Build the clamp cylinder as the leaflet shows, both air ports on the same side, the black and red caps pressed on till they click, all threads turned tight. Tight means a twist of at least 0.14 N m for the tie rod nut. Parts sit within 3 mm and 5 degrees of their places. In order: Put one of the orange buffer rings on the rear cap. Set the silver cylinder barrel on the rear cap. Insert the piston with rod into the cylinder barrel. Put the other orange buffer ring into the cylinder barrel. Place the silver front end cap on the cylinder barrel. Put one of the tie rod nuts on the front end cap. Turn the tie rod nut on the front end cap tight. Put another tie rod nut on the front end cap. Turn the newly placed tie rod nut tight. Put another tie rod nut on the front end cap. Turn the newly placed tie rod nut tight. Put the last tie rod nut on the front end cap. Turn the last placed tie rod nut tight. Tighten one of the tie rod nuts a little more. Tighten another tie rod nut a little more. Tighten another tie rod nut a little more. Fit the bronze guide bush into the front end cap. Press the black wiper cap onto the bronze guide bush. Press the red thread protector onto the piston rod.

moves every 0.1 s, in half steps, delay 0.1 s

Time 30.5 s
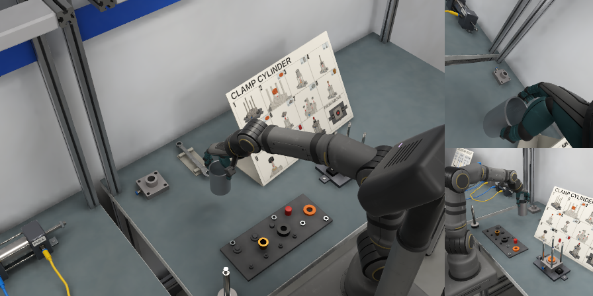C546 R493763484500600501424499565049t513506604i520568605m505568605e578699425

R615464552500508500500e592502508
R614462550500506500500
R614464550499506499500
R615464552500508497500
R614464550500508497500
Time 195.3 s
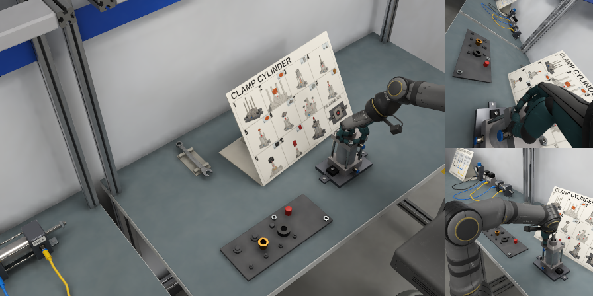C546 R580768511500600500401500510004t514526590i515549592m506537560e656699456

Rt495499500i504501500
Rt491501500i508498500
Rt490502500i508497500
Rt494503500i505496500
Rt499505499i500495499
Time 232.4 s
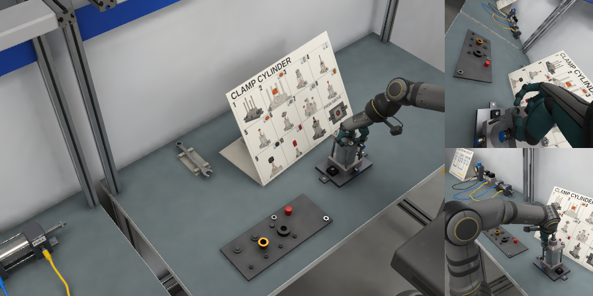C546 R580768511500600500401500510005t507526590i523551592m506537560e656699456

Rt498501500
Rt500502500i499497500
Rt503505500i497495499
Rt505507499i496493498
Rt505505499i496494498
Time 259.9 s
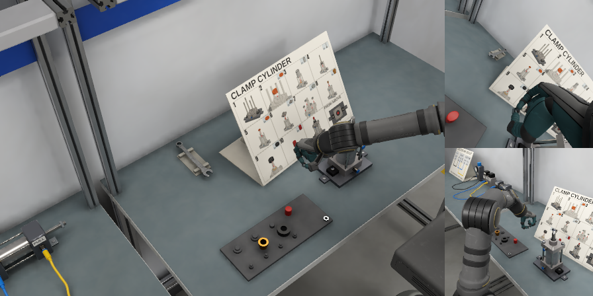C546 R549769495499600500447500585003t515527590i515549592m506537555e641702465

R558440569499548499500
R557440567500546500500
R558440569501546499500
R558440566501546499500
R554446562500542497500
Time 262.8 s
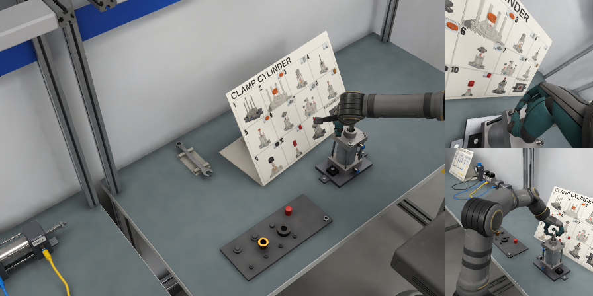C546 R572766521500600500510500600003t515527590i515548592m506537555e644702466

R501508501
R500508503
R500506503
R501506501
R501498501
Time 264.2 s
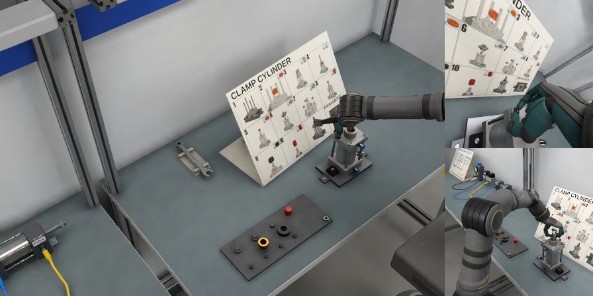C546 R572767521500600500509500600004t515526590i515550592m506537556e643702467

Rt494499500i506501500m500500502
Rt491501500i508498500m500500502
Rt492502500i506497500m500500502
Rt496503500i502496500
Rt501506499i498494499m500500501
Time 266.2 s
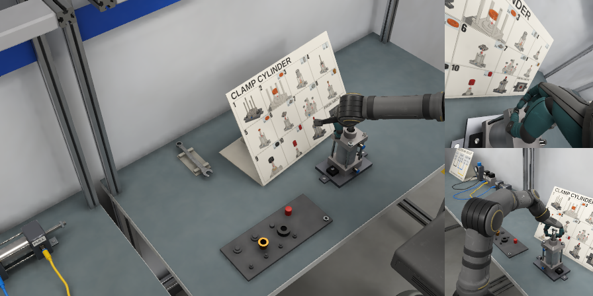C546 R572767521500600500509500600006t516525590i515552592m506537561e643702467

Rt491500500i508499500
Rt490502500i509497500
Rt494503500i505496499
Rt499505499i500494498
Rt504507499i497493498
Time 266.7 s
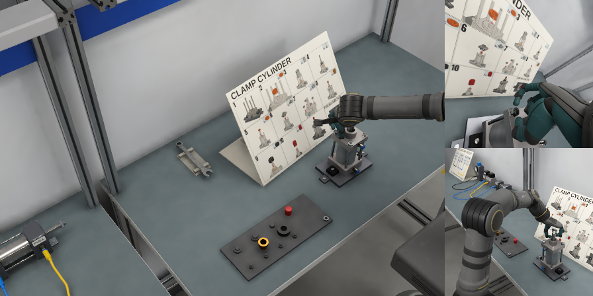C546 R572767521500600500509500600004t506526590i524550592m506537561e643702467

Rt505507498i496493498
Rt505504500
Rt505503499
Ri496496498
Rt506503498
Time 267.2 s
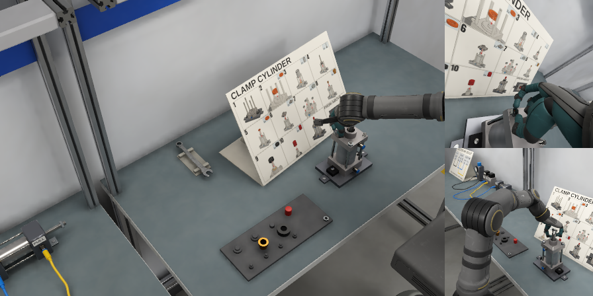C546 R572767521500600500509500600000t508529591i522547592m506537561e643702467

Ri496496497
Rt506504497i497496497
Rt506505497i497495497
R499502501
Rt504505498
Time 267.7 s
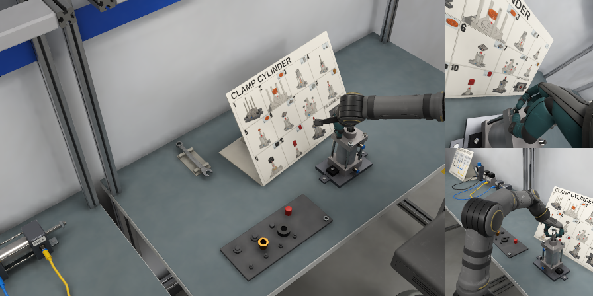C546 R572767521500600500509500600002t513527590i516548592m506537561e643702467

Rt502499500i499502500
Rt502497500i499505500
Rt501497500i500505500
Rt497498500i503503500
Rt493500500i507500500
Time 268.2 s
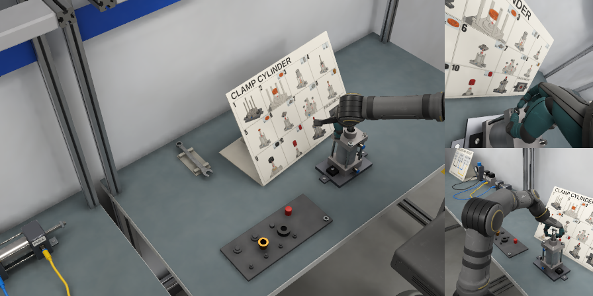C546 R572768521500600500509500600007t516525590i515552592m506537561e643702467

Rt490501500i509497500
Rt492502500i506496500
Rt497504500i502495499
Rt502506499i498493498
Rt505507499i496493498
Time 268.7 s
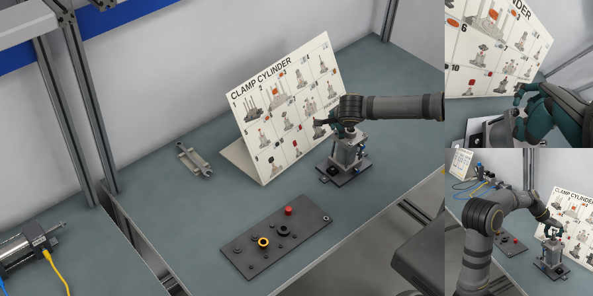C546 R572768521500600500509500600002t506527590i524548591m506537561e643702467

Rt505505499
hold
Rt505504499i496496498
Rt506503498
Rt506503498i496496497
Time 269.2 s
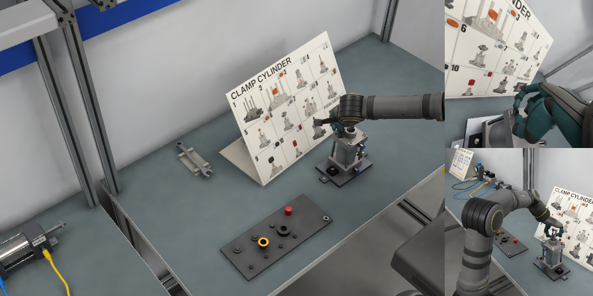C546 R572767521500600500509500600001t508529591i521547592m506537561e643702467

Rt507504497i497496497
Ri497496497
Rt506505497
hold
Rt503500500i500501500
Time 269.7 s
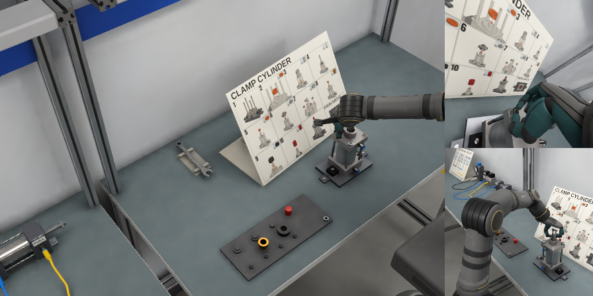C546 R572767521500600500509500600003t514527590i516548592m506537561e643702467

Rt502498500i499504500
Rt501497500i499505500
Rt498498500i501504500
Rt494499500i505501500
Rt491501500i509498500
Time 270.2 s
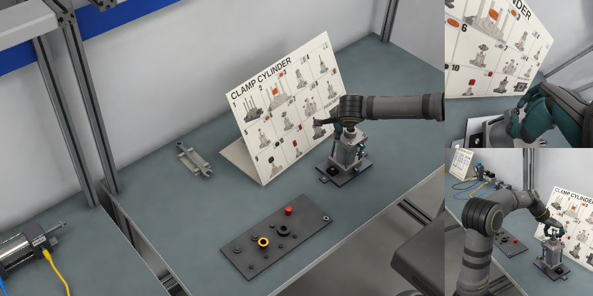C546 R572768521500600500509500600007t515524590i516553592m506537561e643702467

Rt491502500i508497500
Rt495503500i504496500
Rt500505499i499494499
Rt504507499i496492498
Rt505506499
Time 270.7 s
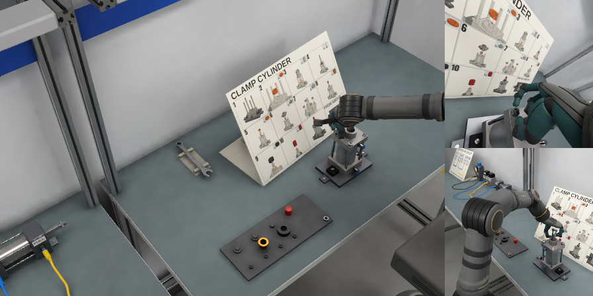C546 R572768521500600500509500600001t506528590i523547591m506537561e643702467

Rt505504499
Ri497496498
Rt505503498
Rt506503498i496496497
Rt507503498i496496497
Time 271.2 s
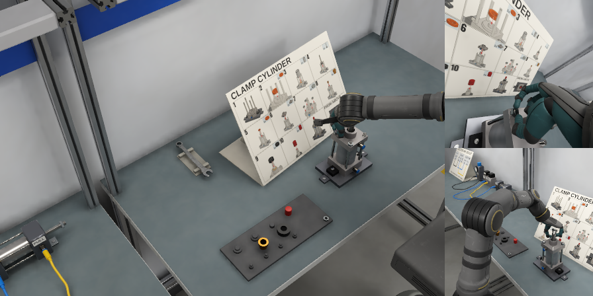C546 R572767521500600500509500600001t508529590i521547592m506537561e643702467

Rt507504498i496496497
Rt507505497
hold
Rt503500500i499500500
Rt502499499i499503500
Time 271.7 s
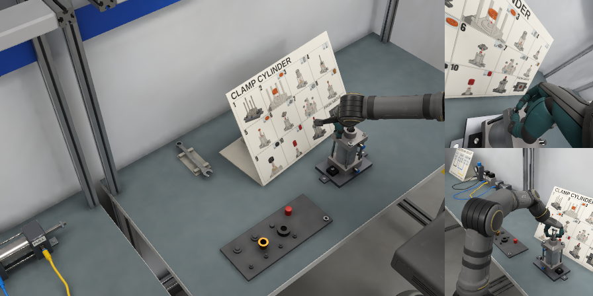C546 R572767521500600500509500600003t514527591i516548592m506537561e643702467

Rt502498500i499505500
Rt500498499i500504499
Rt497499500i504502500
Rt492500500i507499500
Rt490501500i509497500
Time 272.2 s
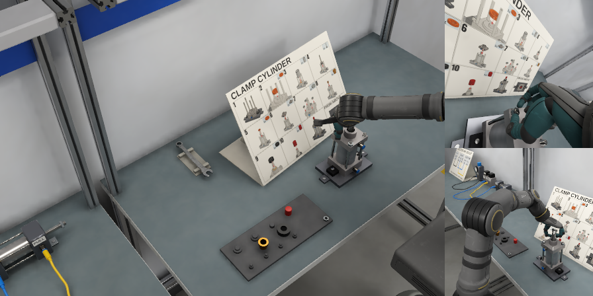C546 R572768521500600500509500600007t514525590i517553592m506537561e643702467

R501500501t493502500i506496500
Rt498504500i501495499
Rt503507499i497493498
Rt505508499i496493498
Rt505505499
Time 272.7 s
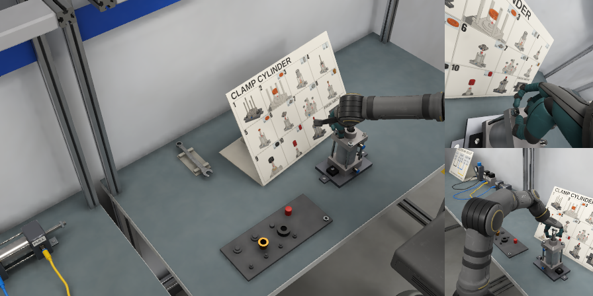C546 R572768521500600500509500600000t507529590i522546591m506537561e643702467

hold
Rt505504498i496496498
Rt506504498
Ri496496498
Rt507504497i497496497
Ri497496497
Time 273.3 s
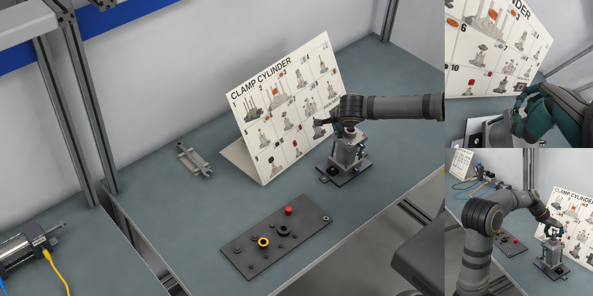C546 R572767521500600500509500600001t510528591i519547592m506537561e643702467

Rt506505497
Ri499496498
Rt503499500i499502500
Rt503498499i499505500
Rt502497500
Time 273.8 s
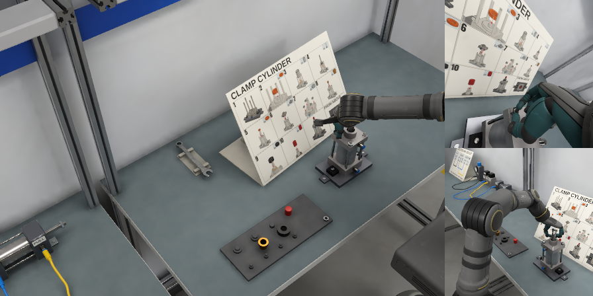C546 R572767521500600500509500600003t514526590i515549592m506537561e643702467

Rt499498500i502503500
Rt494500500i506500500
Rt491501500i509498500
Rt491502500i507497500
Rt496503500i503496500
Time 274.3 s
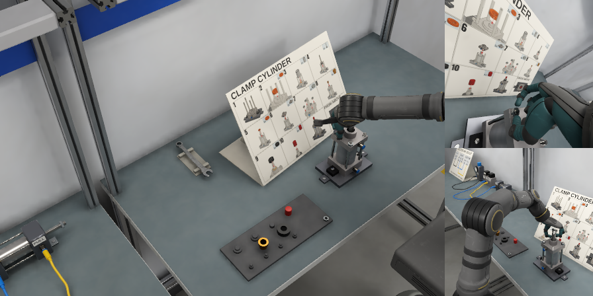C546 R572768521500600500509500600006t509525590i522551592m506537561e643702467

Rt501506499i499494499
Rt504507499i496492498
Rt505506499
Ri497496498
Rt505503499i497496498
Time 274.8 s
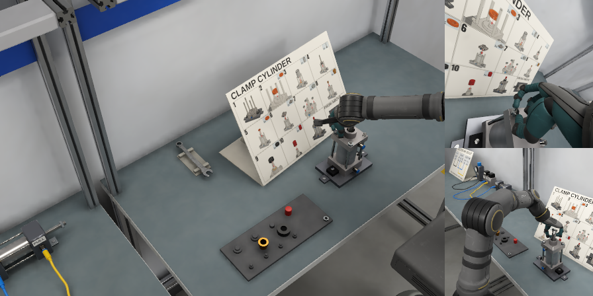C546 R572767521500600500509500600000t508529590i522546592m506537561e643702467

Rt505503498i496496497
Rt506503498i496496497
Rt506504498i496496497
Rt506504498i497496497
hold
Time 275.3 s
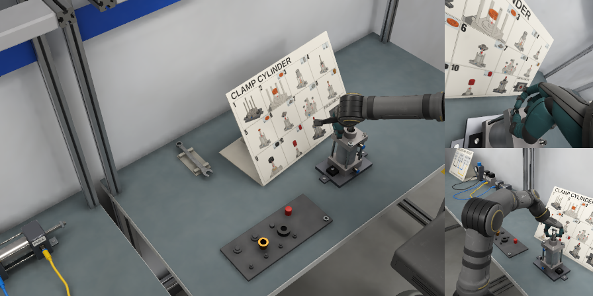C546 R572768521500600500509500600002t512527591i518548592m506537561e643702467

Rt504505498i498495498
Rt502499500i498500500
Rt502498500i498503500
Rt502497499i500505499
Rt500498499i501504499
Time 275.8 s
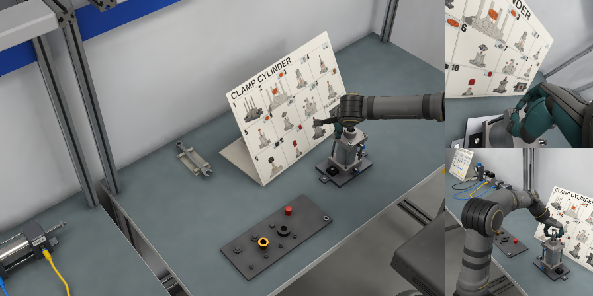C546 R572768521500600500509500600004t515526590i515550592m506537561e643702467

Rt495499500i504502500
Rt491501500i508499500
Rt490502500i508497500
Rt494503500i505496500
Rt499504500i500494499
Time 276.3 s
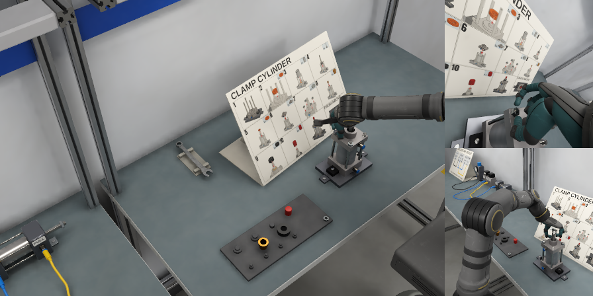C546 R572768521500600500509500600005t507526590i523551592m506537561e643702467

Rt504506499i497493498
Rt505507499i496493498
Rt505504499
Ri497496498
Ri496496497
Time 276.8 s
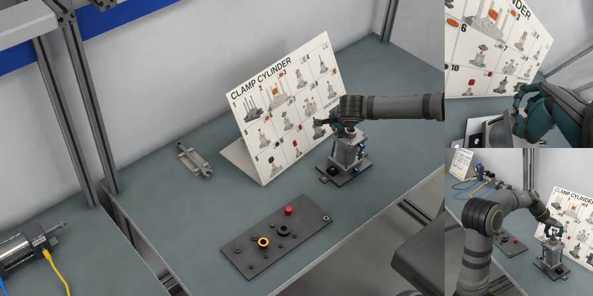C546 R572767521500600500509500600000t508529590i522546592m506537561e643702467

Rt506504498
Rt506504498i496496497
Rt506504498i496496497
Rt506505497
hold
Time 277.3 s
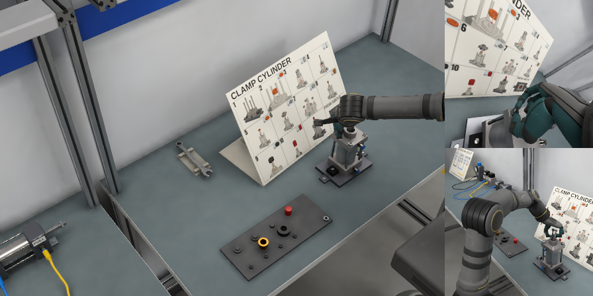C546 R572768521500600500509500600002t513527591i517548592m506537561e643702467

Rt504505498
Rt502498500i500502500
Rt502497500i499505500
Rt501497500
Rt497498500i503503500
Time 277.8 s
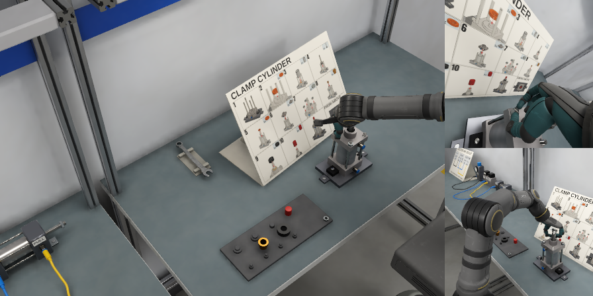C546 R572768521500600500509500600006t516526590i515551592m506537561e643702467

Rt492500500i507499500
Rt490501500i509497500
Rt492502500i506496499
Rt497504500i502495499
Rt502506499i498494498
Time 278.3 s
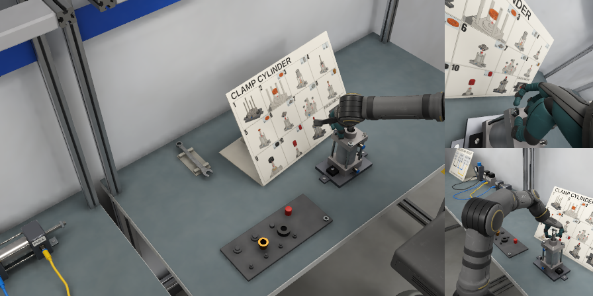C546 R572768521500600500509500600004t506526590i524550592m506537561e643702467

Rt505507499i496493498
Rt505505499
hold
Rt505503499i497496498
Rt505503498i496496498
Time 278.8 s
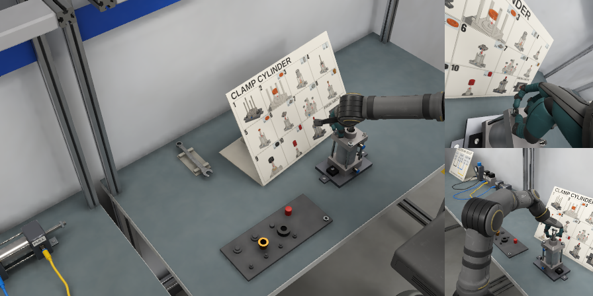C546 R572767521500600500509500600000t508529591i522547592m506537561e643702467

Rt506503498
Rt507504497i496496497
Ri497496497
Rt506505497
Ri499495498
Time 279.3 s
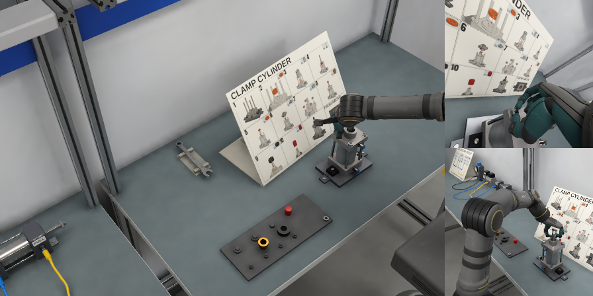C546 R572768521500600500509500600003t513527590i517548592m506537561e643702467

Rt503499500i499501500
Rt502498500i499504500
Rt501497500i499505500
Rt498498500i501504500
Rt494499500i505501500
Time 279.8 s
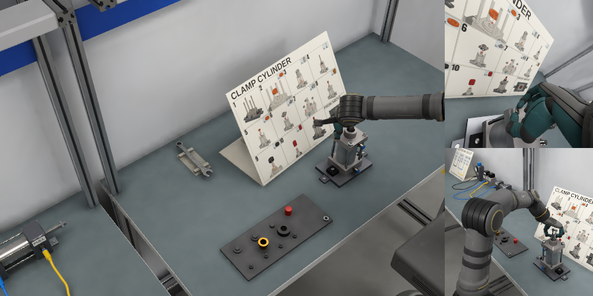C546 R572768521500600500509500600006t516525590i515552592m506537561e643702467

Rt490501500i508498500
R501500501t491502500i508497500
Rt495503500i504496499
Rt500505500i499494499
Rt504507499i496492498
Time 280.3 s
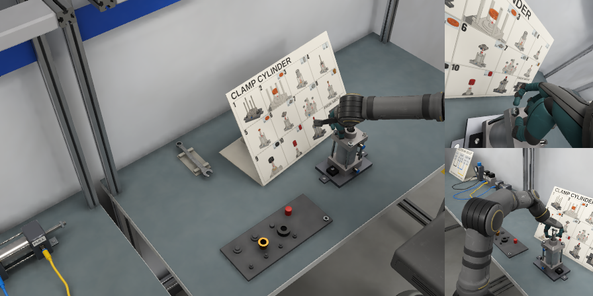C546 R572768521500600500509500600003t506527590i524549592m506537561e643702467

Rt505506499
hold
Rt505503499i497496498
Rt505503498
Rt506503498i496496497
Rt507503498i496496497
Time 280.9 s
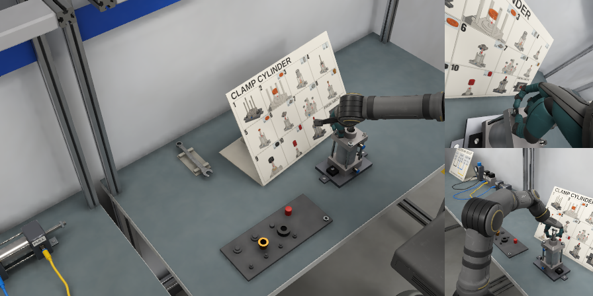C546 R572768521500600500509500600000t508529591i521547592m506537561e643702467

Ri496496497
Rt506505497
Rt506505497
Rt503500499i499500500
Rt503499499i499502500
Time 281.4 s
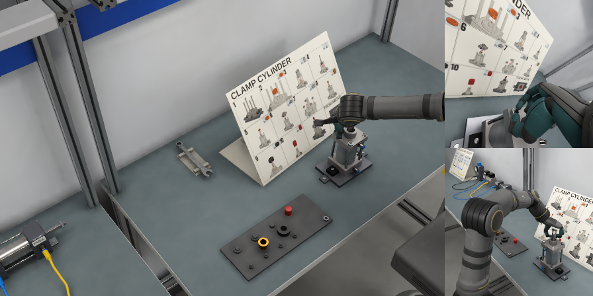C546 R572768521500600500509500600003t514527591i516548592m506537561e643702467

Rt502497500i499505500
Rt500497500i500504500
Rt496498500i504502500
Rt492500500i508499500
Rt490502500i509497500
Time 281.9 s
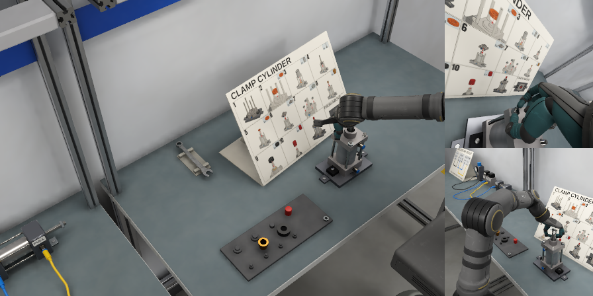C546 R572768521500600500509500600008t515524590i516553592m506537561e643702467

Rt493503500i506496499
Rt498505500i501495499
Rt503507499i497493498
Rt504507499i495493498
Rt504504499
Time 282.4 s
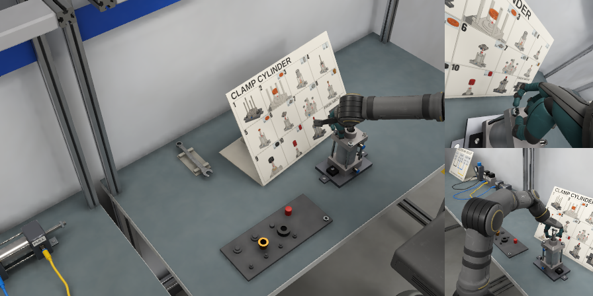C546 R572768521500600500509500600001t507529590i523547591m506537561e643702467

Rt505504499
Ri497496498
Rt506503498
Rt507503498i497496498
Ri496496498
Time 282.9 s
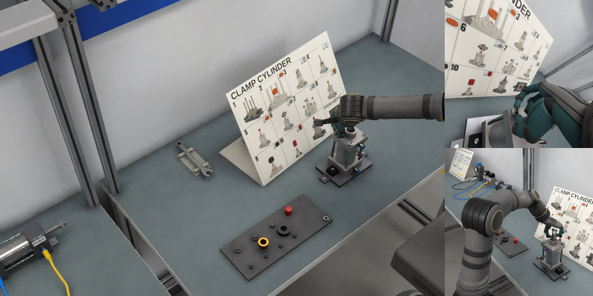C546 R572768521500600500510500600000t508529591i520547592m506537561e643702467

Rt507504498
Rt507505497
Ri500496498
Rt504499499i499502500
Rt503498499i499505500
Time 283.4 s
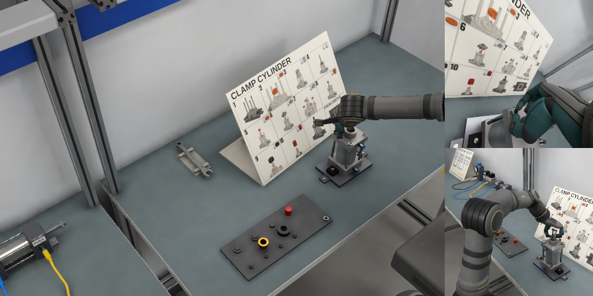C546 R573768521500600500510500600002t513527591i516547592m506537561e644702467

Rt503497499i499505500
Rt499498500i502504500
Rt494499500i506501500
Rt490501500i509498500
Rt491502500i508497500
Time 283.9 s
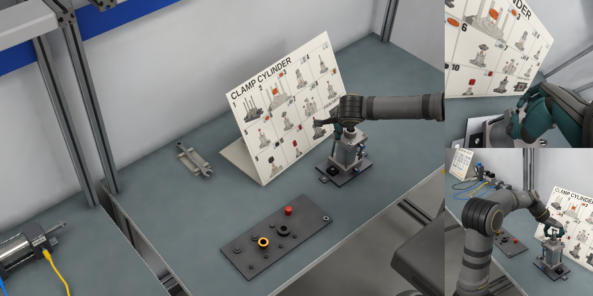C546 R572768521500600500509500600008t514524590i517553592m506537561e643702467

Rt496504500i503495499
Rt501506499i498493498
Rt505507499i496492498
Rt505505499i496494498
hold
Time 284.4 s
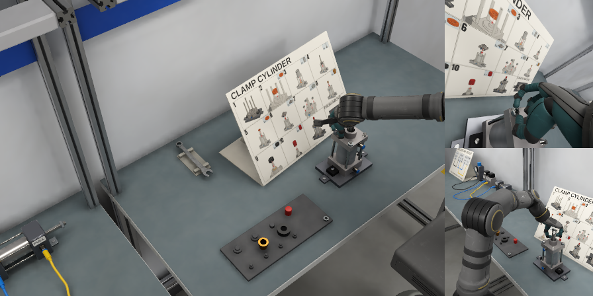C546 R572768521500600500509500600000t507529590i522546591m506537561e643702467

Rt505503499
Rt505503498i497496497
Rt505503498i496497498
Rt506504498
Rt506504498i496496498
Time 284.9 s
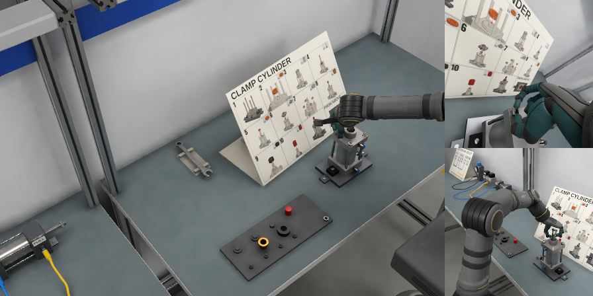C546 R572768521500600500509500600001t510528590i520547592m506537561e643702467

Rt506505498
Rt505505498
Rt503500500i499501500
Rt502498499i499504500
Rt502497499i499505500
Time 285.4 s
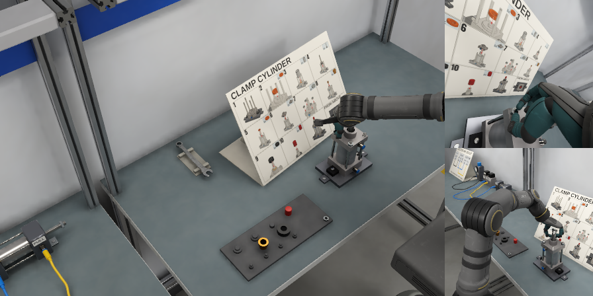C546 R572767521500600500509500600003t514527591i515548592m506537561e643702467

Rt500497500i501504500
Rt495499500i504502500
Rt491501501i508499500
Rt490502500i508497500
Rt494503500i505496500
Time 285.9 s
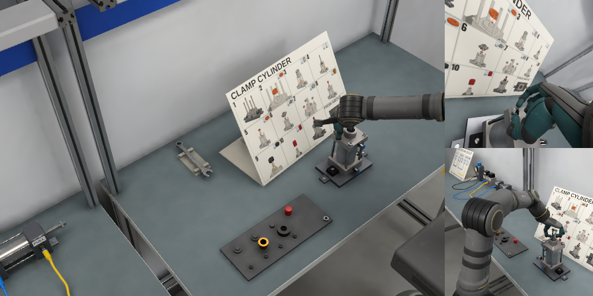C546 R572768521500600500509500600007t511525590i519553592m506537561e643702467

Rt499505499i500494499
Rt504507499i497493498
Rt505507499i496493498
Rt505504499
hold
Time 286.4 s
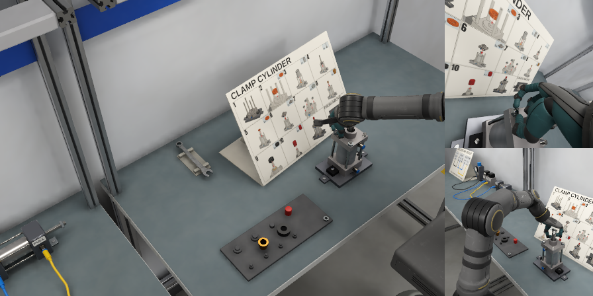C546 R572768521500600500509500600000t507530590i522547592m506537561e643702467

Rt505503498i497496497
Rt505503498i496496497
Rt506503498i496496497
Rt506504498i496496497
Rt506504498
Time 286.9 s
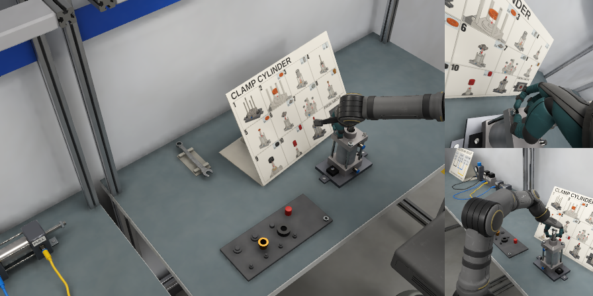C546 R572768521500600500509500600001t511528591i519548592m506537561e643702467

hold
Rt504505498
Rt502498500i499502500
Rt502497500i498505500
Rt501497500
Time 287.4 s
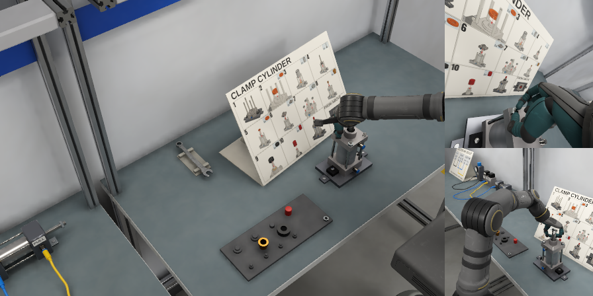C546 R572768521500600500509500600003t515527590i516548592m506537561e643702467

Rt497498500i503503500
Rt492500500i507500499
Rt490501500i509497499
Rt492502500i506496500
Rt497503500i502495500
